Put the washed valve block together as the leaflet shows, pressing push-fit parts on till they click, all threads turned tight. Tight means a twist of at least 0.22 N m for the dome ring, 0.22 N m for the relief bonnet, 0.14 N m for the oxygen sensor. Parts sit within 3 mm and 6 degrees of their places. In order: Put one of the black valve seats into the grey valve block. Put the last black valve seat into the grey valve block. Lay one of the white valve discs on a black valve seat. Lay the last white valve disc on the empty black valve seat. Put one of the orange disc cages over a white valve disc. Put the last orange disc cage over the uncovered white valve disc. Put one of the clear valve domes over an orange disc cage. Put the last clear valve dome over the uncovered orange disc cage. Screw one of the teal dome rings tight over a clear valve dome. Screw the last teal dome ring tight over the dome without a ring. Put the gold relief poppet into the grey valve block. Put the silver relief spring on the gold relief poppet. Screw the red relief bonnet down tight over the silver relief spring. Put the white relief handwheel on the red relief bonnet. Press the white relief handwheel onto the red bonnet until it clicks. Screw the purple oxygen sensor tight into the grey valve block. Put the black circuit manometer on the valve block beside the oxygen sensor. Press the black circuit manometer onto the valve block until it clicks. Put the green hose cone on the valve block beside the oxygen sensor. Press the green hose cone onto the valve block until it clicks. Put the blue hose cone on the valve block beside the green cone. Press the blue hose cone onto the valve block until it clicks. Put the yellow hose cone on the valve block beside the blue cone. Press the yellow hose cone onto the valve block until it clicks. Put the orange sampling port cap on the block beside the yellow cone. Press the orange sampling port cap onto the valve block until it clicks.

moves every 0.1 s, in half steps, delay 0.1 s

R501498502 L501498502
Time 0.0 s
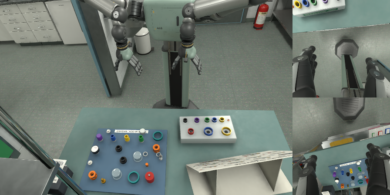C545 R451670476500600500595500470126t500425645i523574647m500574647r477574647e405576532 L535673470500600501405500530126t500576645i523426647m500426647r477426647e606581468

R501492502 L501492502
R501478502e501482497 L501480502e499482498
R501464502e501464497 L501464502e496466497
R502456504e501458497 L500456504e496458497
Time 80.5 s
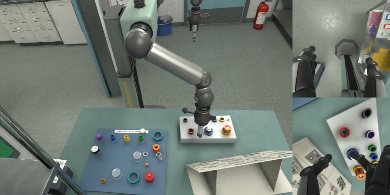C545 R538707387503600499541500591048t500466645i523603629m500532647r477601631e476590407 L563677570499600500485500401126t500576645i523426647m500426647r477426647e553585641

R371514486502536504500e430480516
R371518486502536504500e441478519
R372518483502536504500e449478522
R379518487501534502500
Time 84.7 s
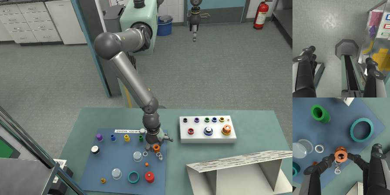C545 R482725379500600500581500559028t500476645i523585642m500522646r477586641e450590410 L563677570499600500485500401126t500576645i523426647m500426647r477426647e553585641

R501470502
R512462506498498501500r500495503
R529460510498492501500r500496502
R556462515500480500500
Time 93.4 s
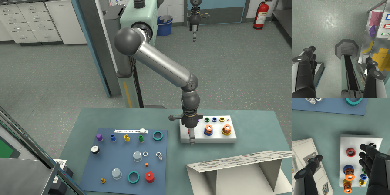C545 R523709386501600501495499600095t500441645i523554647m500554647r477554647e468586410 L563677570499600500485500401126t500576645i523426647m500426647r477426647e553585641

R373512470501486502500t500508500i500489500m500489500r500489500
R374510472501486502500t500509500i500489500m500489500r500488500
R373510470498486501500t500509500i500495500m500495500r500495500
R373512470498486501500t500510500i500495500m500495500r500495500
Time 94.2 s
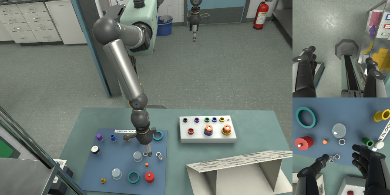C545 R472713373500600501474499597061t500457646i523537647m500536647r477537647e451579417 L563677570499600500485500401126t500576645i523426647m500426647r477426647e553585641

R451522490t500504499
R475524494t500503500i500499500m500499500r500499500
R491520500500500500500t500506500i500497500m500497500r500497500
R496512502t500502500i500500501m500501500r500501500
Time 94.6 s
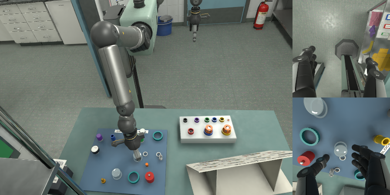C545 R457718370500600500469500595058t500460645i523536647m500535647r477536647e449582416 L563677570499600500485500401126t500576645i523426647m500426647r477426647e553585641

Rt500502500i500501500r500501500
Rm500502500
hold
hold
R499498503
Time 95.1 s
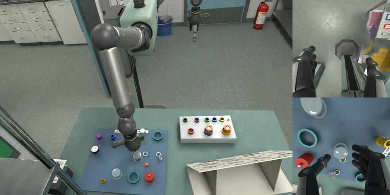C545 R457720370500600500469500595055t500463645i523536646m500536647r477535646e449584415 L563677570499600500485500401126t500576645i523426647m500426647r477426647e553585641

hold
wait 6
R500512500
R500526500499500498500
R500528500
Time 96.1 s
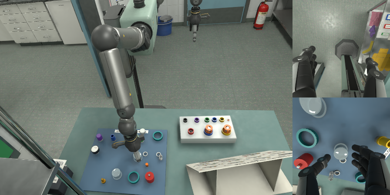C545 R457722370500600500469500595055t500463645i523536646m500536647r477535646e449585414 L563677571499600500485500401126t500576645i523426647m500426647r477426647e553585641

R498522501
hold
R499500503
hold
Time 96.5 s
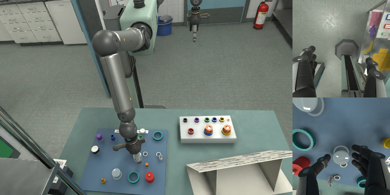C545 R457726369500600500469500595055t500463645i523536646m500536647r477535646e449588412 L563677570499600500485500401126t500576645i523426647m500426647r477426647e553585641

Rt500502500i500498500m500498500r500498500
Rt500505500i500495500m500495500r500495500
Rm500495500
Rt500505500i500495500m500495500r500495500
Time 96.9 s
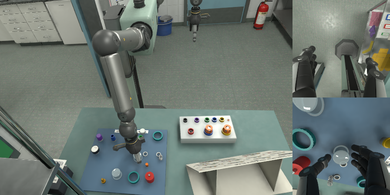C545 R457726369500600500469500595050t500465645i523533647m500533647r477533646e449588412 L563677570499600500485500401126t500576645i523426647m500426647r477426647e553585641

Rt500505500i500495500m500495500r500495500
Rt500505500i500495500m500495500r500495500
Rt500505500i500495500m500495500r500495500
Rt500505500i500495500m500495500r500495500
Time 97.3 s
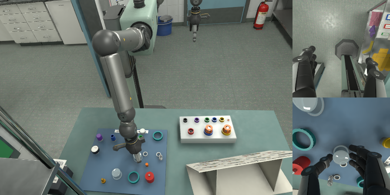C545 R457726370500600500469500595040t500470645i523528647m500528647r477527646e449588412 L563677570499600500485500401126t500576645i523426647m500426647r477426647e553585641

Rt500499500i500495500m500499500r500495500
Ri500495500r500495500
Ri500495500m500500499r500495500
Ri500495500r500495500
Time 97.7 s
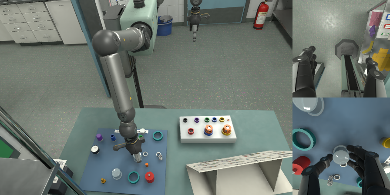C545 R457726370500600500469500595041t500469645i523522647m500528647r477521646e449588412 L563677570499600500485500401126t500576645i523426647m500426647r477426647e553585641

Rt500501500i500495500r500495500
Ri500495500r500495500
Ri500495500r500495500
Ri500495500r500495500
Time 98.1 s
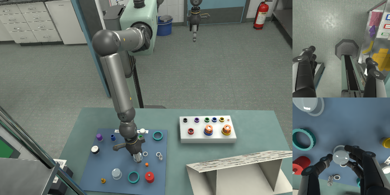C545 R457726369500600500469500595041t500469645i523517647m500528646r477516647e449588412 L563677570499600500485500401126t500576645i523426647m500426647r477426647e553585641

Ri500500499r500495500
Ri500501500r500495500
Rr500494500
Rr500494499
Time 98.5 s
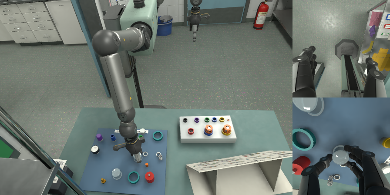C545 R457726370500600500469500595041t500469645i523516647m500528646r477512647e449588412 L563677570499600500485500401126t500576645i523426647m500426647r477426647e553585641

Rr500493499
Rt500504499i500498499m500499500r500497499
Rt500507498i500496499m500497500r500497498
Rt500510497i500495498m500496499r500495497
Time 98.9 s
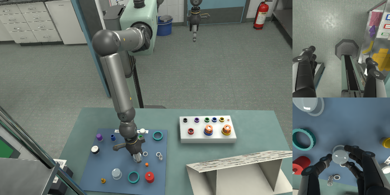C545 R457726369500600500469500595041t500469645i523516647m500527646r477509647e449588412 L563677570499600500485500401126t500576645i523426647m500426647r477426647e553585641

Rt500508498
Rt500506499i500496499m500498500r500496499
hold
hold
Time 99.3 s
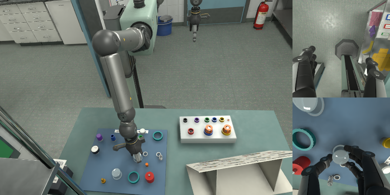C545 R457726369500600500469500595039t500470645i523516647m500526646r477509647e449588412 L563677570499600500485500401126t500576645i523426647m500426647r477426647e553585641

R502482504r500496498
R509466505
R534458511500504500500
R563460521500506500500
